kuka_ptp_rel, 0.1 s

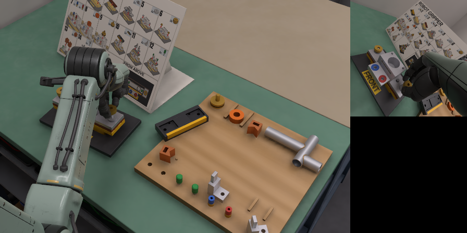R joints -13 9 102 1 -74 -1, 620 145 107, 0 0 -100, 97 24 0, 17, tips 20 36 148, 31 69 150, 8 75 150, -13 51 67. Torso joints 807. Base. Camera 15 -265 819, 64 25 -73, 36 -93 -1

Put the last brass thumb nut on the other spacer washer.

PTP_REL {A1 -0.05, A2 -0.14, A3 -0.11, A4 -0.02, A5 0.27, A6 0.05}
GRIP(1.6)
